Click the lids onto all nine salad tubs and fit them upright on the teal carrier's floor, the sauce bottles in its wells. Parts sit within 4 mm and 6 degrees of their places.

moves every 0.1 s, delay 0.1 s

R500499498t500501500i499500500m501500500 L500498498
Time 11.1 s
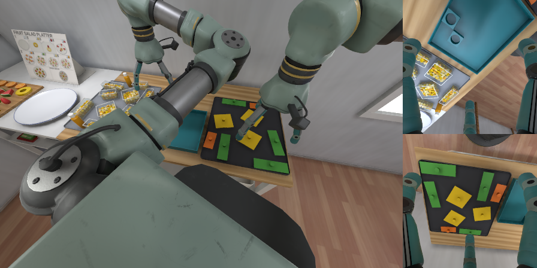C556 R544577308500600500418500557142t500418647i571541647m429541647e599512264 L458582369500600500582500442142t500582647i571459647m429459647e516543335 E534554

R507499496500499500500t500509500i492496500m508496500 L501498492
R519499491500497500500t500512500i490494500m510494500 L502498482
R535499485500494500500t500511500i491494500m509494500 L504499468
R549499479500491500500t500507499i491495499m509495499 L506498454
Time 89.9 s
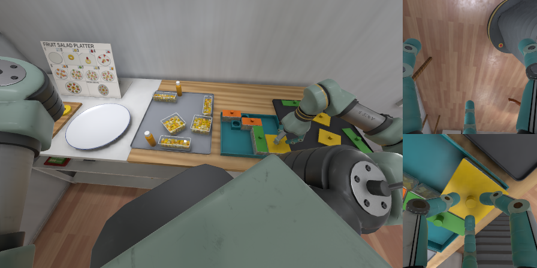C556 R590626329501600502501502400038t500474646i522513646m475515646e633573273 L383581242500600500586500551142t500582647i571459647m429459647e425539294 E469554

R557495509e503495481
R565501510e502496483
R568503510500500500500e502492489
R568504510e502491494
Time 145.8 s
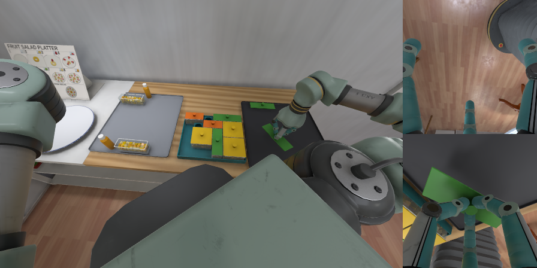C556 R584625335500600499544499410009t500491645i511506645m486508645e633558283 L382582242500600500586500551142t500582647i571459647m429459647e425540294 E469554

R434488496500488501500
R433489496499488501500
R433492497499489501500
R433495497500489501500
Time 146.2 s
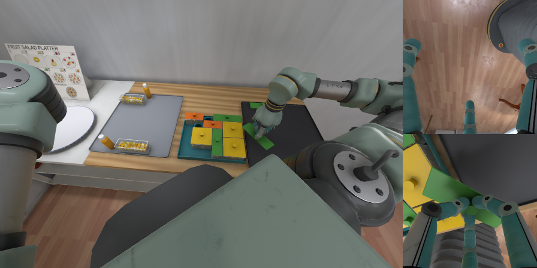C556 R560622335499600498556499417009t500491645i511506645m486508645e625556303 L382583242500600500586500551142t500582647i571459647m429459647e425540294 E469554

R433498496500488501500
R433498496500488501500
R433498496500488501500
R433498496500489501500
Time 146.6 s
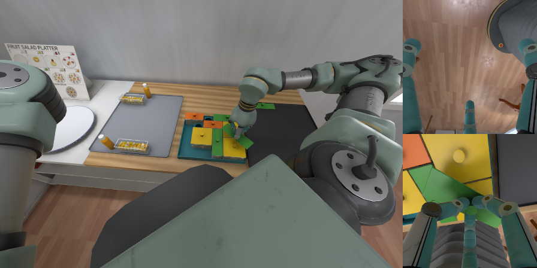C556 R534621334499600498569499427009t500491645i511506645m486508645e604553331 L383583242500600500586500551142t500582647i571459647m429459647e425540294 E469554

R433499496500488501500e431495546 Le502502501
R433499496499488501500
R433499496499488501500
R433498497500489501500t499517490i476488484m525486483
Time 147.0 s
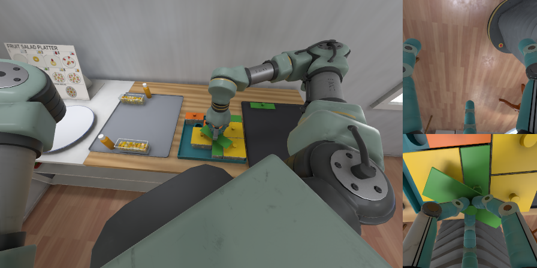C556 R514621334499600497577499437009t500491645i511506645m486508645e586551343 L383582242500600500586500551142t500582647i571459647m429459647e426540293 E469554

R433499496500489501500
R433499496500489501500
R433500496500488501500
R433500497500488501500
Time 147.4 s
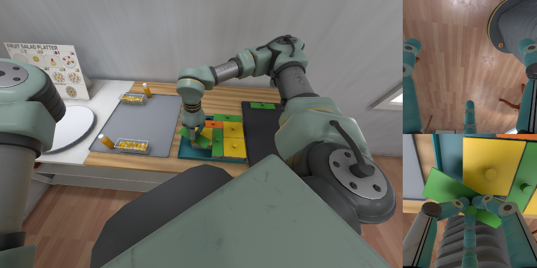C556 R490621333499600497585499448009t500491645i511506645m486508645e561551351 L383582242500600500586500551142t500582647i571459647m429459647e426539293 E469554

R433501497500488501500
R433501496500488502500
R434502496500488502500
R434502496500489502500
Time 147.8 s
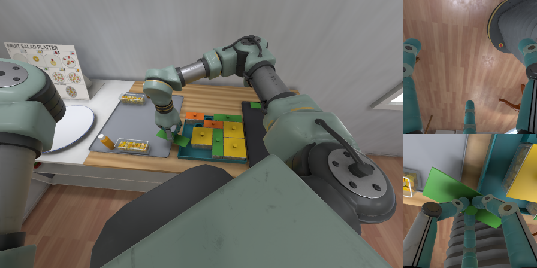C556 R467622333499600496592500461009t500491645i511506645m486508645e537552353 L383582242500600500586500551142t500582647i571459647m429459647e426539293 E469554

R434502497501489501500
R434501497501489501500
R434501497500488501500
R435501497500488502500
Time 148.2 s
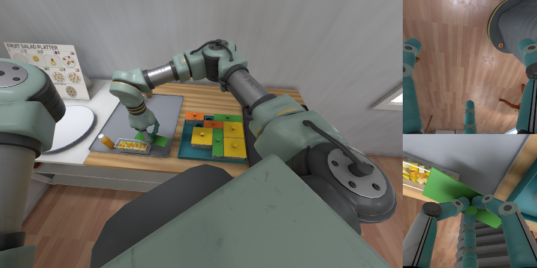C556 R440623332499600496597500476009t500491645i511506645m486508645e510552346 L383582242500600500586500551142t500582647i571459647m429459647e426539293 E469554

R441503497500489502500
R450505497501491502500
R465508498501494501500
R479510499
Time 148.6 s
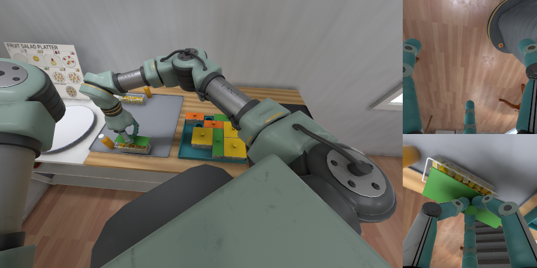C556 R423625332498600495599501487009t500491645i511506645m486508645e496554339 L383583242500600500586500551142t500582647i571459647m429459647e427539293 E469554

R491508500500498501500t499517490i476489484
hold
hold
hold
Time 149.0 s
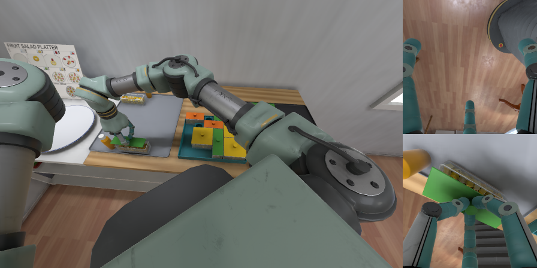C556 R419628332498600495599502489009t500491645i511506645m486508645e490556335 L383583242500600500586500551142t500582647i571459647m429459647e427539293 E469554

hold
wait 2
R503499499
hold
hold
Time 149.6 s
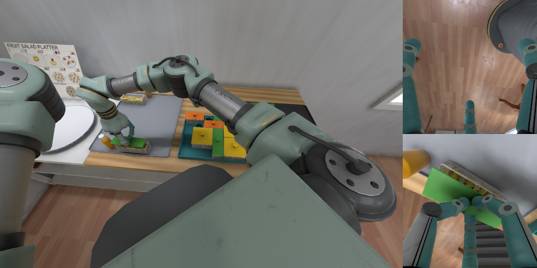C556 R419628332498600495599502489009t500491645i511506645m486508645e490556335 L383583242500600500586500551142t500582647i571459647m429459647e427539293 E469554

hold
R502498500
hold
R502499500
R502502499502500499500t499516490m526486482
R502506500504499498500
R502510499t499516490i476490484
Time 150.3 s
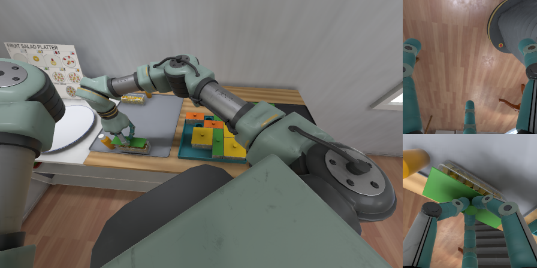C556 R419629332498600496599501489009t500490645i511506645m486508645e490556335 L383583242500600500586500551142t500582647i571459647m429459647e426539293 E469554

R501513499503499499500t499516490
R501514499t499516491
R501514500t499516491
R502512500t499516491
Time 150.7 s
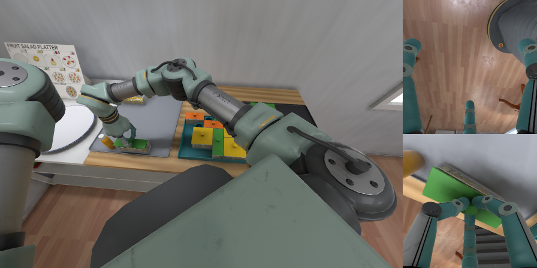C556 R419633332500600500600500490009t500491645i511506645m486508645e489559334 L383583242500600500586500551142t500582647i571459647m429459647e427539294 E469554

R502513500t499516491
R503514499t499516491
R502513500t500518489i477486483m524486484
R502507500
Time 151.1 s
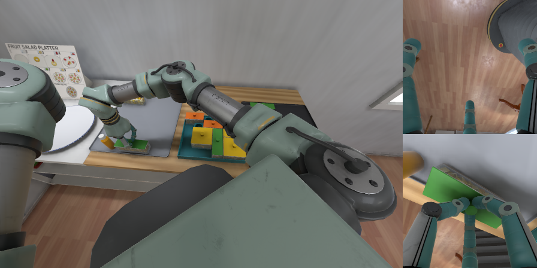C555 R418634333499600500600501490009t500491645i511507645m486508645e488559334 L383582242500600500586500551142t500582647i571459647m429459647e426540294 E469554

R502501500
R503495499
R503491499
R502487499
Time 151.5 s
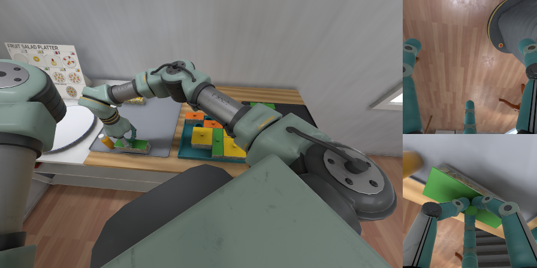C556 R419634333500600500600500490009t500491645i511506645m486508645e489558334 L383583242500600500586500551142t500582647i571459647m429459647e427540294 E469554

R502485499
R502488498
hold
R501496500
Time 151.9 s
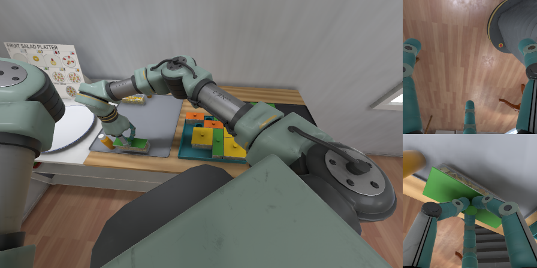C556 R420630332500600500600500490009t500491645i511506645m486508645e489556334 L383582242500600500586500551142t500582647i571459647m429459647e427539293 E469554

hold
hold
hold
R503486499
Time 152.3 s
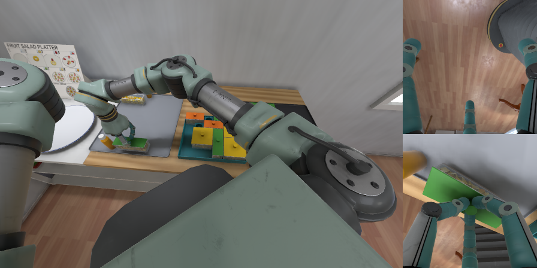C556 R419630332500600499600500490009t500491645i511506645m486508645e489556334 L383583242500600500586500551142t500582647i571459647m429459647e427539293 E469554

R506475498
R516468498
R530471496
R546477495
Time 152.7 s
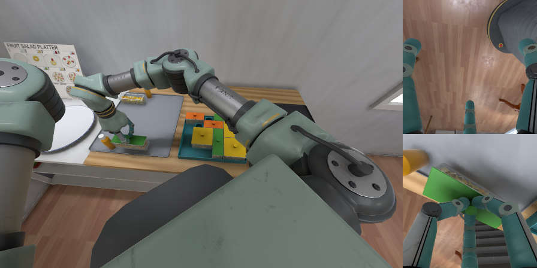C556 R422622332500600500600500490009t500491645i511506645m486508645e494550337 L383583242500600500586500551142t500582647i571459647m429459647e427539293 E469554

R557482494500499500500
R564486493
R567488493
R568490492499499500500
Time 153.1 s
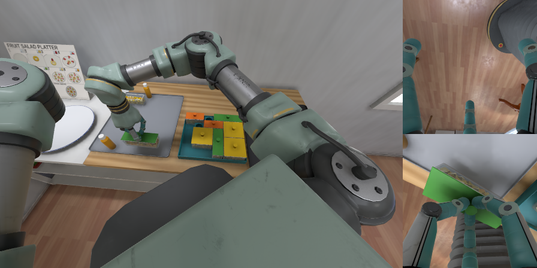C556 R441617330499600500600501491009t500491645i511506645m486508645e512545346 L383582242500600500586500551142t500582647i571459647m429459647e426539293 E469554

R567491492
R567493492
R567494493
R567496493
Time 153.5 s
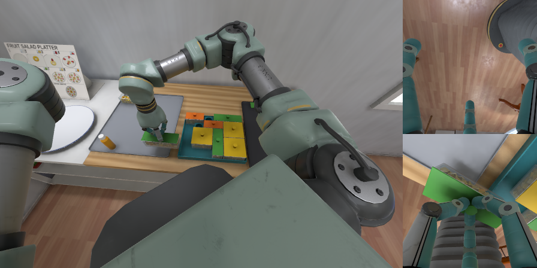C556 R461614327498600500600502492009t500491645i511506645m486508645e527543351 L383582242500600500586500551142t500582647i571459647m429459647e426539293 E469554

R565497493500499499500
R559501492
R551504493
R535509495
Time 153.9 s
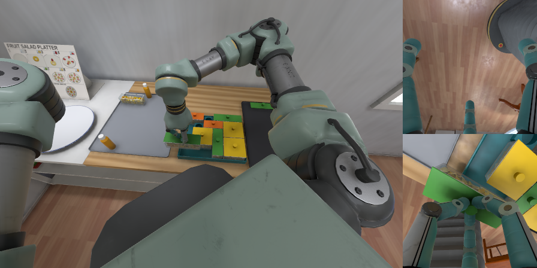C556 R486614325499600500600501493009t500491645i511506645m486508645e552543352 L383582242500600500586500551142t500582647i571459647m429459647e426539293 E469554

R521512497500500500500
R509509498
R503504498
Ri476488483
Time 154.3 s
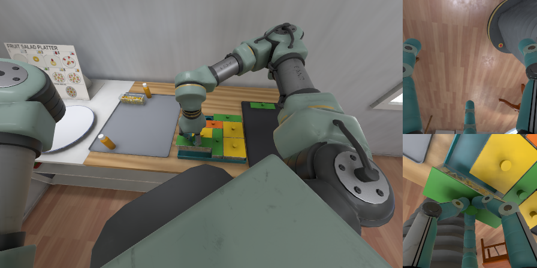C556 R493618324498600500600502493009t500491645i511506645m486508645e557545352 L383582242500600500586500551142t500582647i571459647m429459647e426539293 E469554

hold
hold
hold
hold
R499498499
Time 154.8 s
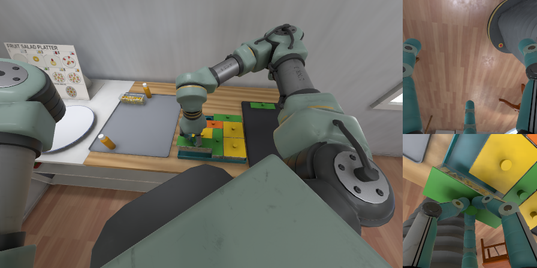C556 R494618324499600500600501493009t500491645i511506645m486508645e557545352 L383582242500600500586500551142t500582647i571459647m429459647e426539293 E469554

hold
hold
hold
R499504499
R500510499500499499500
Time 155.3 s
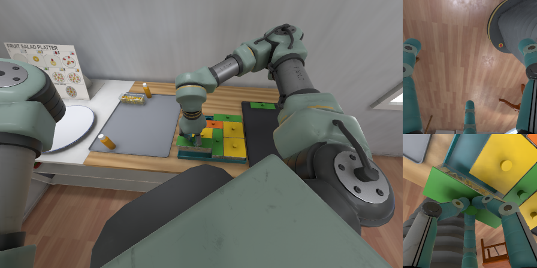C556 R493618324498600500600501493009t500491645i511506645m486508645e557545352 L383582242500600500586500551142t500582647i571459647m429459647e426539293 E469554

R500516499
R501518499
R501519499
R501519499
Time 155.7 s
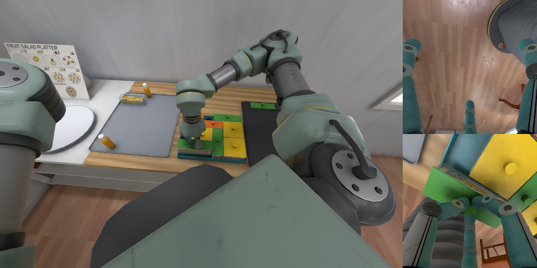C556 R493625324500600500600500494009t500491645i511506645m486508645e556550352 L383582242500600500586500551142t500582647i571459647m429459647e426539293 E469554

R500519499
R500518499
R500515499
R500511498
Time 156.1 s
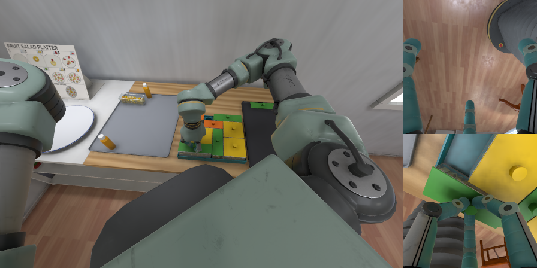C556 R493631324499600500600500494009t500491645i511506645m486508645e555553352 L383582242500600500586500551142t500582647i571459647m429459647e426539293 E469554

R500506498
hold
hold
R500499499t500514492i482490488m519489489
R500497499t500505498i493497497m507496497
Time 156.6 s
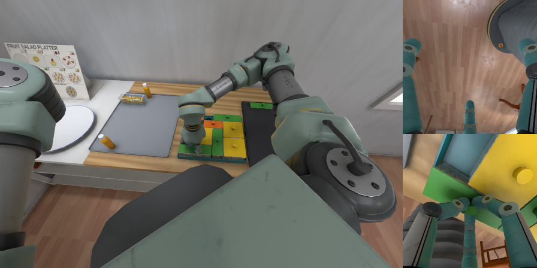C556 R493633324499600500600501494009t500491645i511506645m486508645e555555352 L383582242500600500586500551142t500582647i571459647m429459647e426539294 E469554

Rt500499500i501500500m499500500
Rt500498500i502501500m498501500
Rt500497499i502501499m498501499
R500496499t500496499i503502499m497502499
R501487499t500485500i510506500m490506500
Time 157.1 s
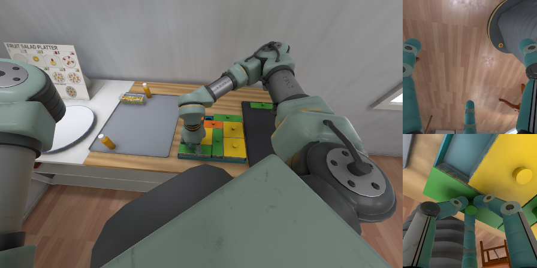C556 R493633324499600500600501494016t500487645i514508645m483509645e555555352 L383582242500600500586500551142t500582647i571459647m429459647e426539293 E469554

R502477500t500487501i510506501m489506501
R509474505t500491501i507504501m494504501
R518477512m501500501
R531485524i501500501
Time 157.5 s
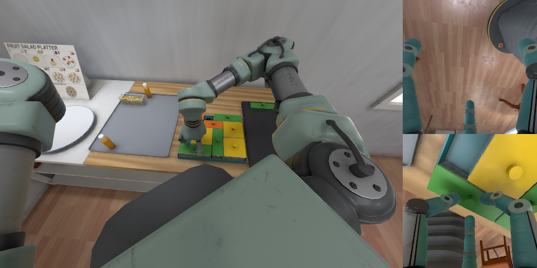C556 R494627325499600500600501494039t500474646i522513646m474515646e557551352 L383582242500600500586500551142t500582647i571459647m429459647e426539293 E469554

R542492533
R550498538500501500500
R552499540
R553499540
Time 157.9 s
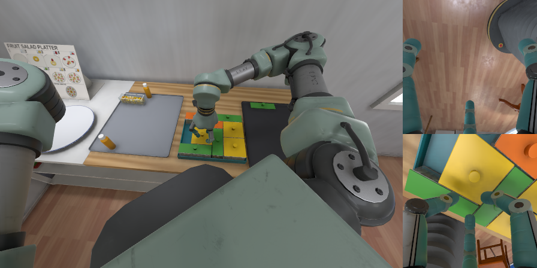C556 R509624337499600500600501493038t500473646i524513647m477514647e580548345 L383582242500600500586500551142t500582647i571459647m429459647e426539293 E469554

R552499540
R552499540
R552499540501501499500
R552498540
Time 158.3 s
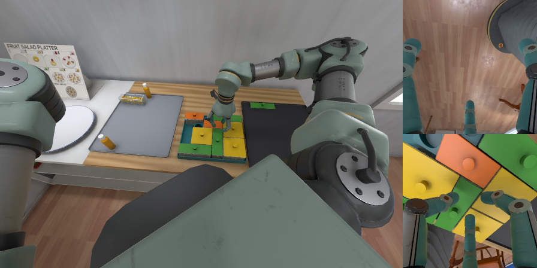C556 R526624349499600499600501493038t500473646i523513647m477514647e594549338 L383582242500600500586500551142t500582647i571459647m429459647e426539293 E469554

R552499540
R552499540
R552501540
R552504540
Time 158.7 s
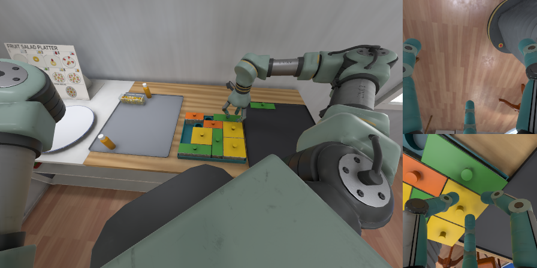C556 R546624365499600500600501492038t500473646i523513647m477514647e606551328 L383582242500600500586500551142t500582647i571459647m429459647e425540293 E469554

R551507540500501499500e505500494
R551508540
R551508540
R551508540
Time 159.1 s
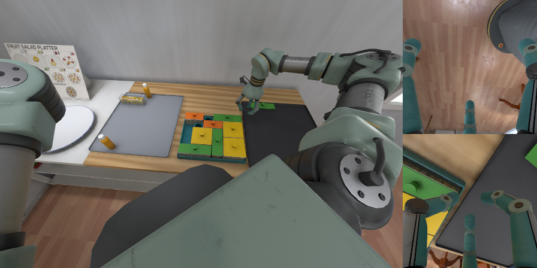C556 R565627380499600499600501491038t500473646i523513647m477514647e608551327 L383582242500600500586500551142t500582647i571459647m429459647e425540293 E469554

R551509539
R551509539
R550509538501501500500
R545509535
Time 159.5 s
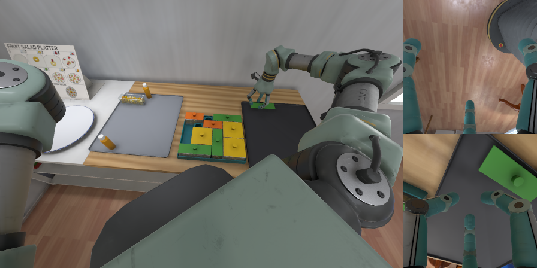C556 R581631392499600499600500491038t500473646i523513647m477514647e606552329 L383583242500600500586500551142t500582647i571459647m429459647e425540293 E469554

R539511530
R527513521
R516513512
R507509504501500499500
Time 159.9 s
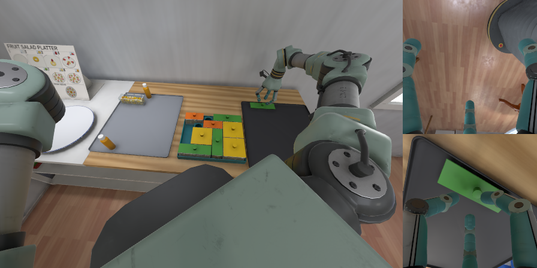C556 R596636404499600499600501490038t500473646i523513647m477514647e596557336 L383583242500600500586500551142t500582647i571459647m429459647e425540293 E469554

hold
hold
hold
hold
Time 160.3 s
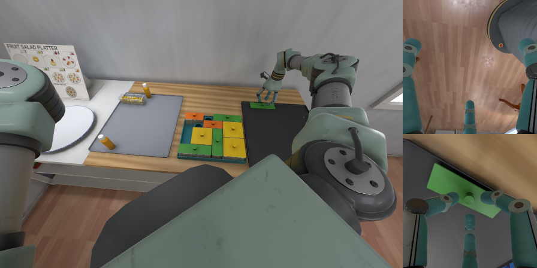C556 R597638405500600500600500490038t500473646i523513647m477514647e595558337 L383582242500600500586500551142t500582647i571459647m429459647e425540293 E469554

hold
hold
R499497498
R499497497
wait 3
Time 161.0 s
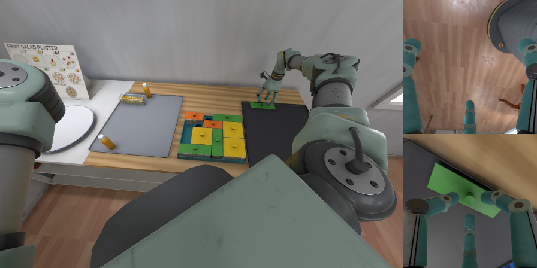C556 R597638405500600500600500490038t500473646i523513647m477514647e596558337 L383582242500600500586500551142t500582647i571459647m429459647e425540293 E469554

R499504498t500503500i496498500m504498500
R499511498t500504500i495497500m504497500
R499515498t500504501i495497500m504497500
R499513498t500504501i495497500m505497500
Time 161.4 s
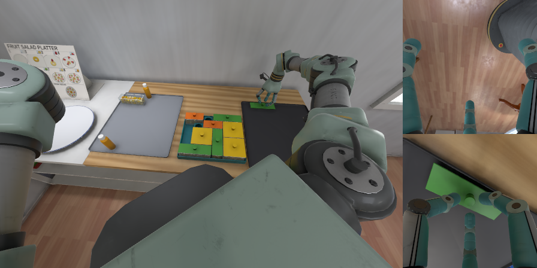C556 R597641405500600500599500490031t500476646i520511647m480512647e595559337 L383583242500600500586500551142t500582647i571459647m429459647e425540293 E469554

R499508498t500505500i495497500m505497500
Rt500506500i495497500m505497500
Rt500506500i495497500m505497500
Rt500506500i495497500m505497500
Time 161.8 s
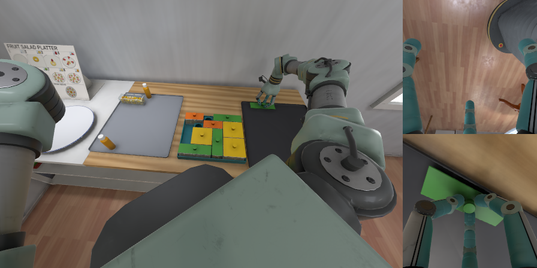C556 R597644405500600500600500490017t500484647i514508647m486508647e594561338 L383583242500600500586500551142t500582647i571459647m429459647e425540293 E469554

Rt500506500i495497500m501500500
Rt500502499i497499499m503498499
Rt500510495i488493493m513493493
Rt500517490i479487485m523487485
Rt500522487i474485480m527484480
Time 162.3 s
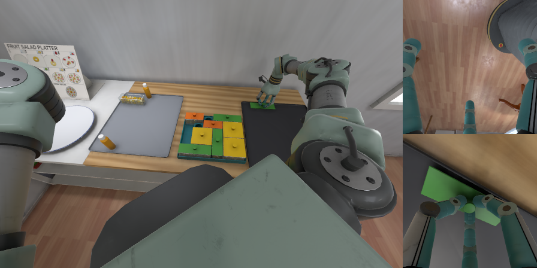C556 R597644405500600500600500490013t500486647i511507647m487508647e594561338 L383583242500600500586500551142t500582647i571459647m429459647e425540293 E469554

R499495498
R498485498t500520488
R496473498
R485463498
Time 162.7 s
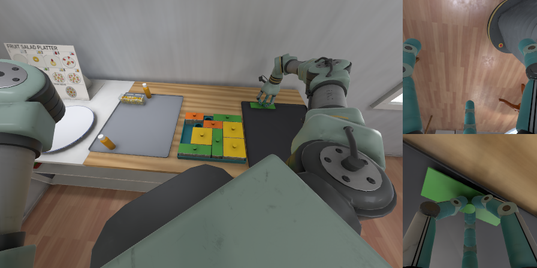C556 R597642405500600500600500490010t500487646i511506646m488507646e595559337 L383582242500600500586500551142t500582647i571459647m429459647e425540293 E469554

R472459497
R457459497e497477502 Le502503501
R448461497500501500500e491478506
R443463498
